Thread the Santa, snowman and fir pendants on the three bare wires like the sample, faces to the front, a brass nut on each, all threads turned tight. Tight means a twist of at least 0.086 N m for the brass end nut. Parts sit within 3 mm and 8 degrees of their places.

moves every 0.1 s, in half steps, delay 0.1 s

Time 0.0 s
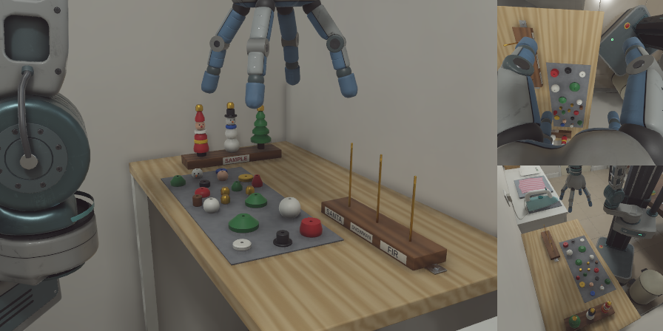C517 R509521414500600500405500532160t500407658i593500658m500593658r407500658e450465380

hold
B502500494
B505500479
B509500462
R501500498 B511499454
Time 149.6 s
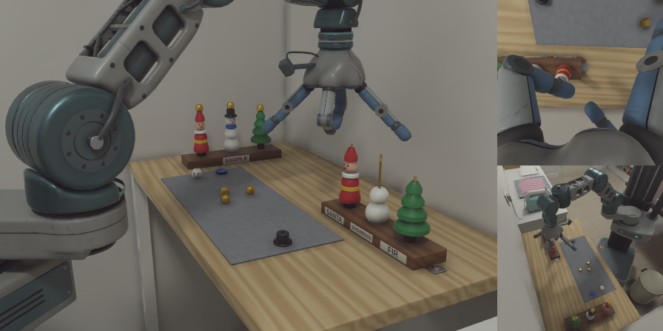C517 R536555474500600500534500594026t500477627i624500638m500522627r376500638e485485424

R425524580500496500500
R426526578500496500500
R424528578500496500500
R425528580502494500500
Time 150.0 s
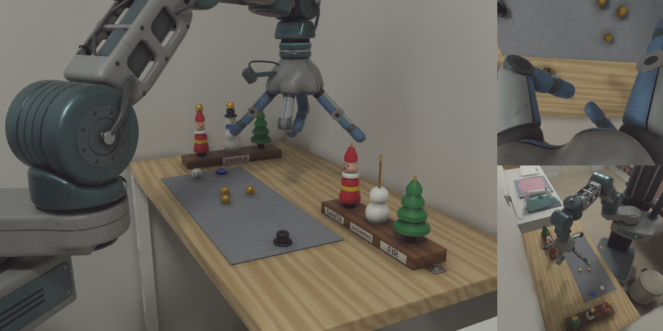C517 R521561491500600499532501595026t500477627i624500638m500522627r376500638e479486432

R424530578
R424532578500496502500
R424532578500496502500e476526553
R428532577500496500500
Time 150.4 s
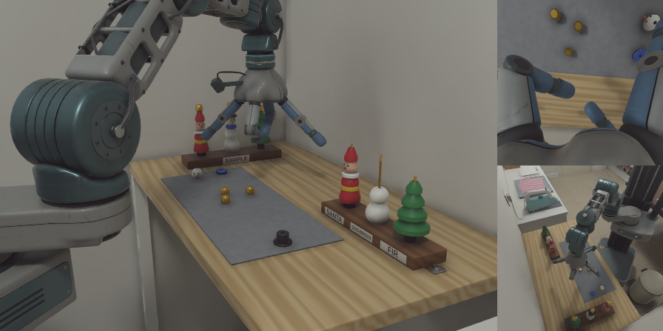C517 R507566506500600500529500596026t500477627i624500638m500522627r376500638e473488444

R429532573502496500500
R431532571502496500500
R441530562502496500500
R453528551
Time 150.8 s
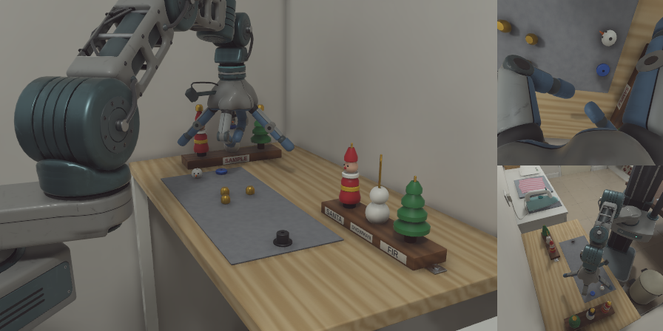C517 R490574523500600500526500596026t500477627i624500638m500522627r376500638e467494456

R466524537
R477520524
R489514513
hold
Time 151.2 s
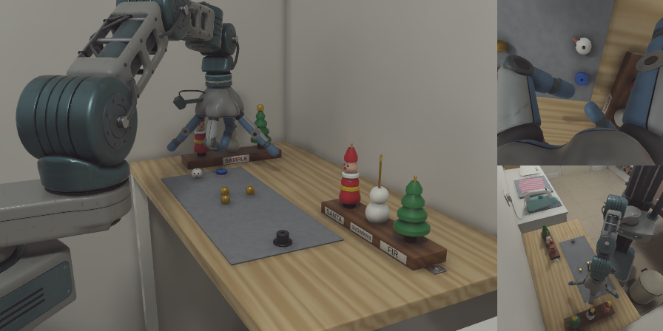C517 R484579531500600500526500597026t500477627i624500638m500522627r376500638e463498463

hold
hold
hold
R500514500
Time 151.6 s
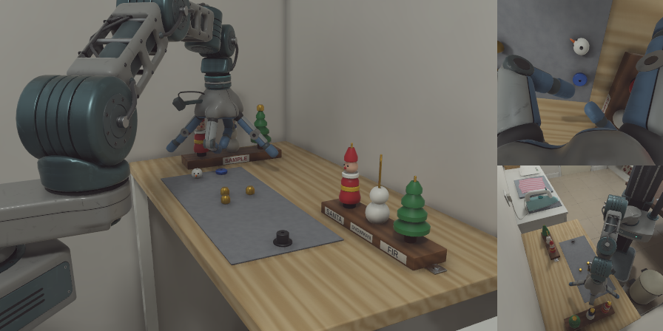C517 R484579531500600500526500597026t500477627i624500638m500522627r376500638e463498463

R500528500
R500538500
R500540500e503520505
R500538500e504522507
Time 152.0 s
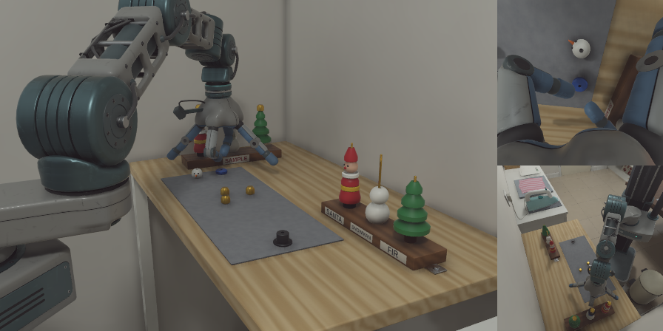C517 R484585531500600500526500597026t500477627i624500638m500522627r376500638e463500464

R500534500e503520505
R500524500
R500516500
R500510500
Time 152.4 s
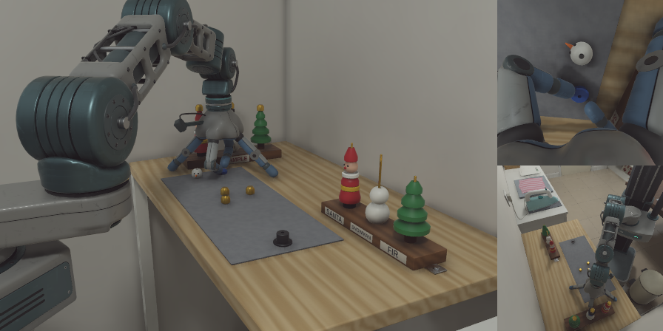C517 R484591531500600500526500597026t500477627i624500638m500522627r376500638e464504465

Rr499500499
Rr499500499
Rt500505500m500495500r501500501
hold
Rm500495500
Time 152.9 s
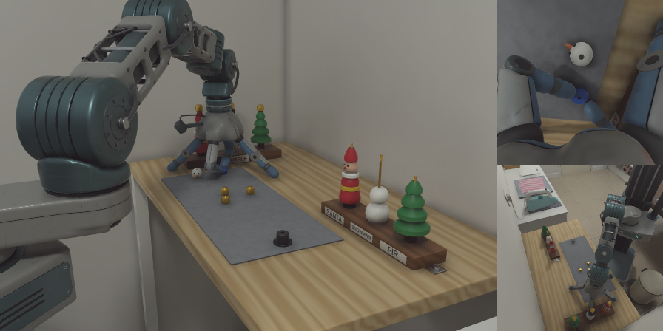C517 R484592531500600501526499597024t500478627i625500637m500522627r374500636e464504465

Rt500501500m500499500
Rt500501499i498500502m500498498r503500502
Ri495500505r506500505
R500502498t500502499i493500507m500497498r506500506
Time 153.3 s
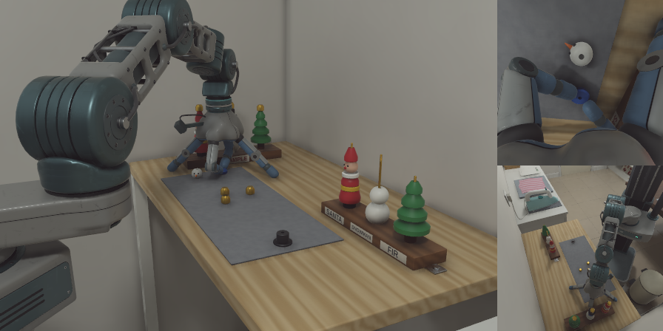C517 R484592531500600501526499597019t500481627i625500637m500519628r375500637e464504465

R500500498r507500506
R500496498i493500506
R502492500i492500506r507500506
R500484500i493500506r507500505
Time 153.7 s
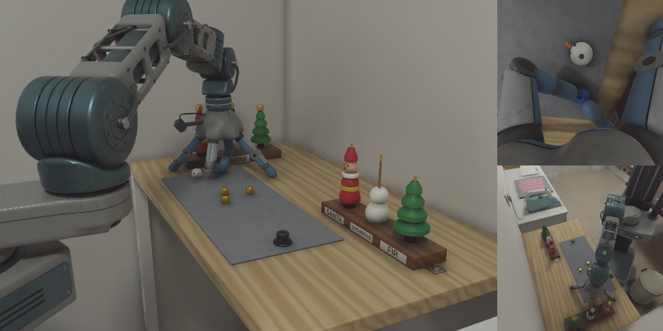C517 R484591531500600501526499597018t500481628i621500641m500519628r379500641e464503465

R500470500i493500505r507500505
R503456495i493500505r507500505
R518446479i496500503r506500504
R537442458t500502498i495500503
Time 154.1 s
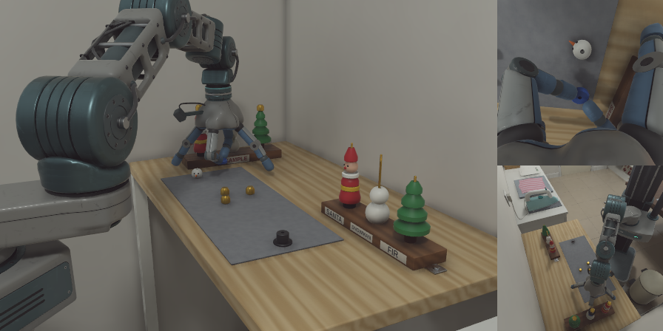C517 R484584530500600500526499597018t500481628i612500648m500519628r387500647e464501464

R553444438498502500500r505500503
R559450428
R562456425500502500500i498500501
R564458425500502500500e528476438
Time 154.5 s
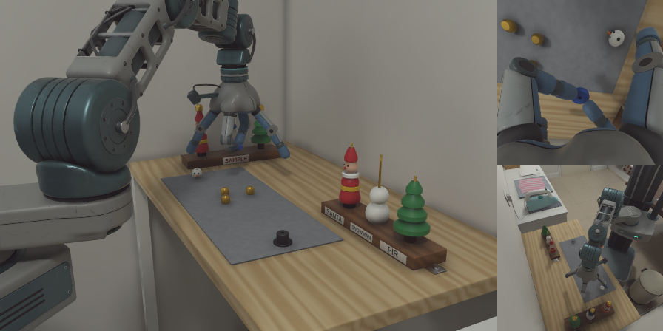C517 R495573517500600500527500596018t500481627i608500650m500519628r392500650e468493453

R565460422498504500500
R565464422498504500500
R565466422
R567466422500504500500
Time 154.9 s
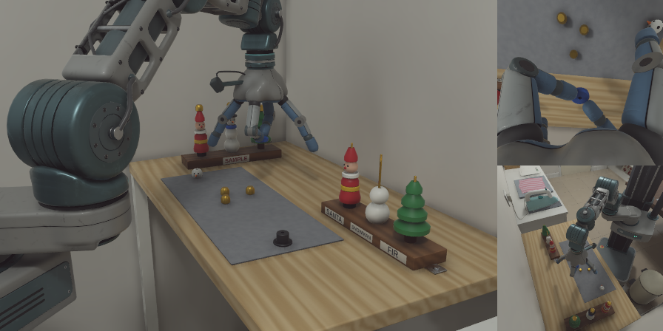C517 R508565501500600500529500596018t500482627i607500650m500519628r393500650e473487440

R567468422
R567470422498504500500
R567472420498504500500
R567472420500504500500e526498455
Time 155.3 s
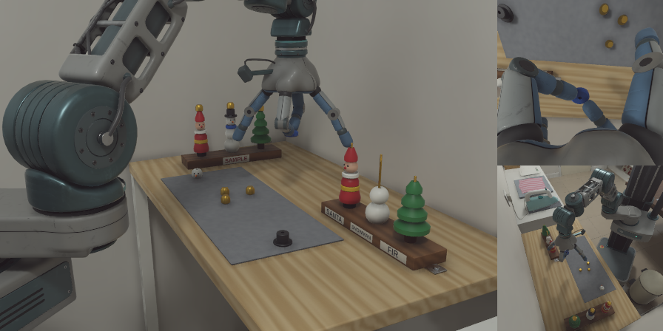C517 R522558484500600500531500595018t500482627i607500651m500519628r393500650e477483429

R567474420500504500500
R569476419
R569480419500502500500
R569484419500504500500
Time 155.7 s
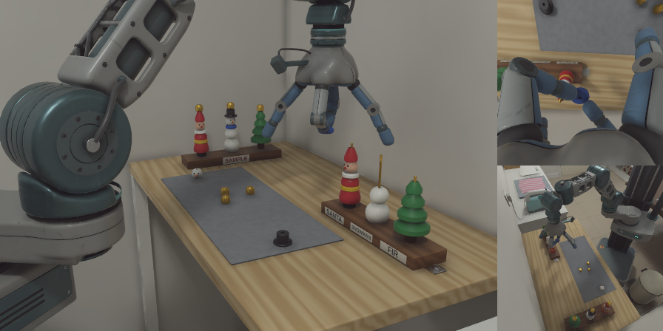C517 R536553466500600500533500594018t500482627i607500651m500519628r393500650e482483419

R565492422
R559498432
R548508443498502499500
R537516456
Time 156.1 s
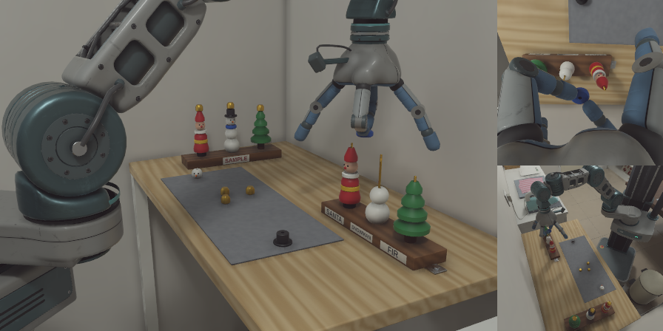C517 R549551450500600500535500594018t500482627i607500651m500519628r393500650e488484412

R522520474
R511520487
R503514497
hold
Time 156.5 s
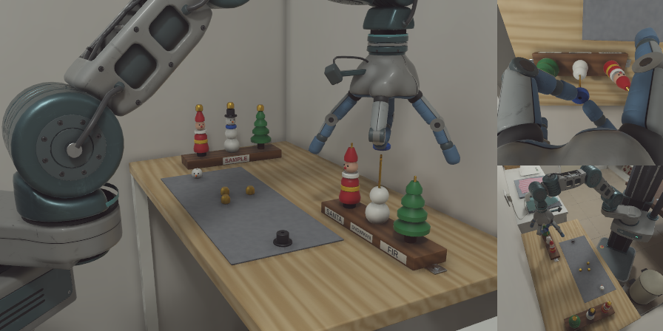C517 R553555445500600500535500594018t500482627i607500651m500519628r393500650e490486410

hold
hold
R500504498
R500508498
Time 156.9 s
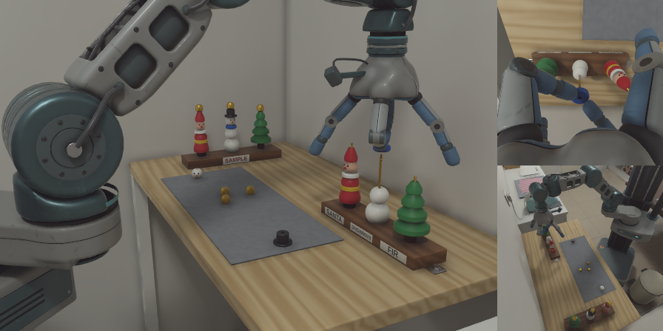C517 R553556445500600500535500594018t500482627i607500651m500519628r393500650e490486410

R500510498
R498512500
R500516500t500501500m500496497e505510497
R500520500
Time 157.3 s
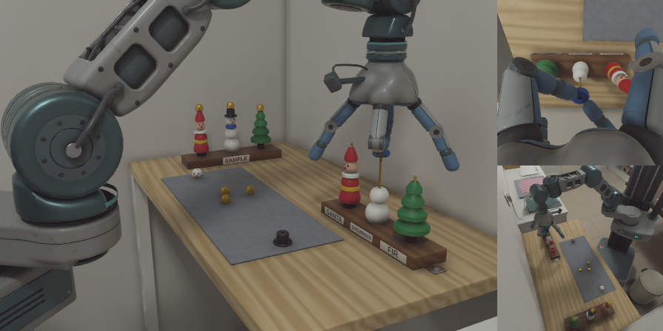C517 R553558445500600500535500594018t500482627i607500651m500519628r393500650e491486410

R500526500
R498532500
R500540500
R500542500
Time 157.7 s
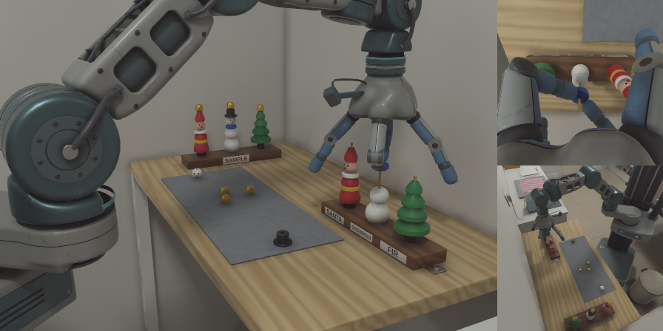C517 R553564445500600500536500593018t500481628i607500651m500518628r393500650e491488409

R500534500
R500524500m500498498
Rt500501499m500499499
R500504500t500499500m500501500
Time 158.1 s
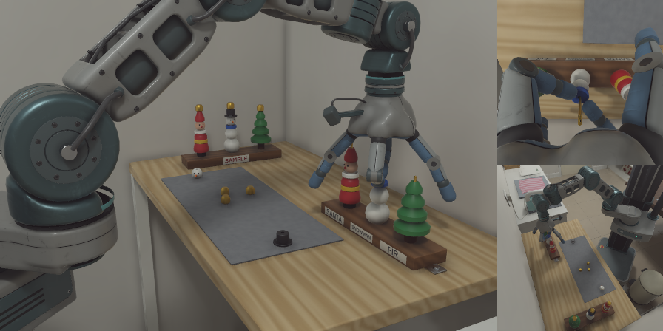C517 R553571445500600500535500594018t500481628i607500651m500518628r393500650e492489410

Rt500496500m500504500
hold
R500500500i507500495r492500495
Ri511500492r490500493
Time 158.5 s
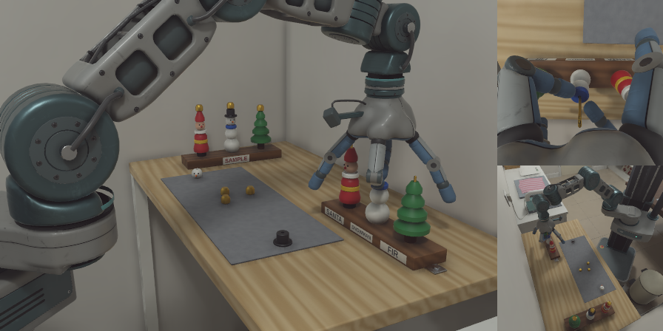C517 R553571445500600500535500594025t500478628i607500650m500521628r393500650e492490410

Rt500500499i513500490m500501500r489500492
Ri510500492r491500493
Ri507500495
Ri504500497r496500497
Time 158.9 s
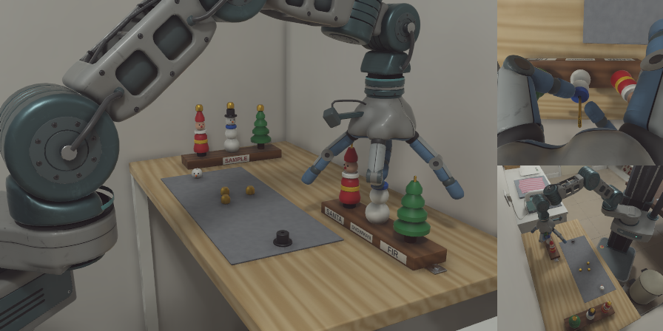C517 R553571445500600500535500594026t500477627i620500641m500522628r381500642e492490410

Rr496500497
Ri501500499
hold
R500488500
R500466500
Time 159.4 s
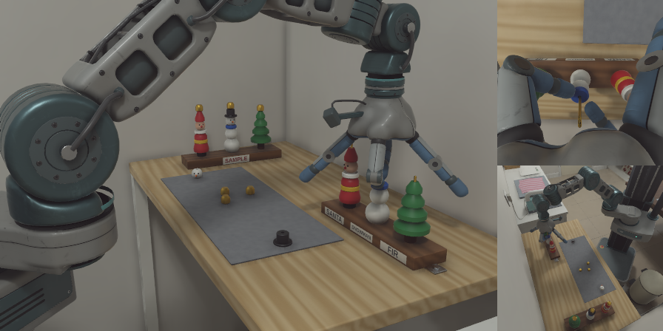C517 R553571445500600500535500594026t500477627i624500638m500523628r376500638e492490410

R500440500
R498416500
R500406500
R500412500
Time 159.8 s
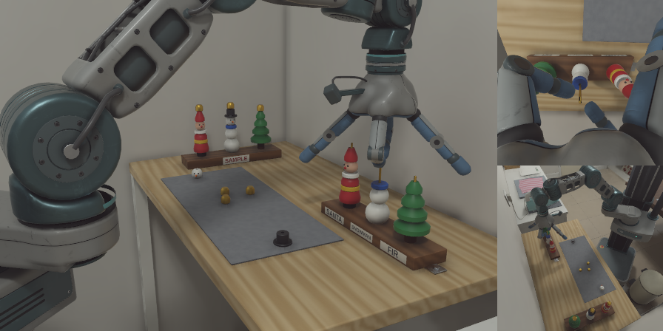C517 R553559445500600500535500594026t500477627i624500638m500523628r376500638e491486409

R500440500
R498472500
R500494500
hold
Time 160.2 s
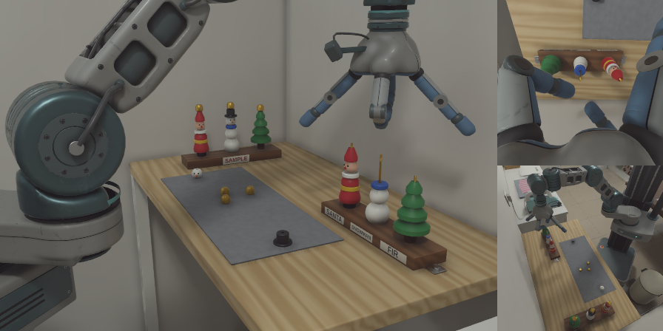C517 R553546445500600500535500593026t500477627i624500638m500523628r376500638e490484410

hold
Rt500500501
Rt500493511i496500504m500507511r504500504
Rt500474526i486500511m500528527r514500511
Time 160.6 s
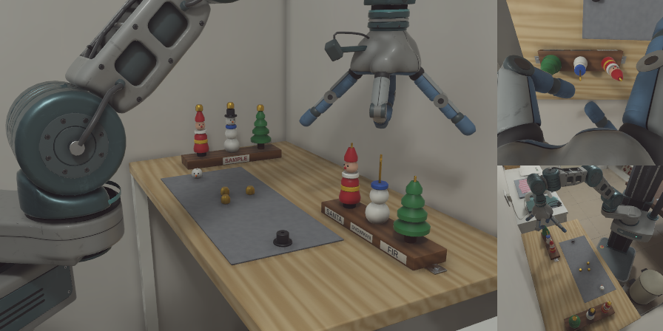C517 R553546445500600500535500594027t500477628i624500638m500523628r376500638e490484411

Rt500451529i476500516m500554530r524500516
Rt500443519i474500516m500562519r526500516
Rt500455505i481500510r519500510
Rm500525498
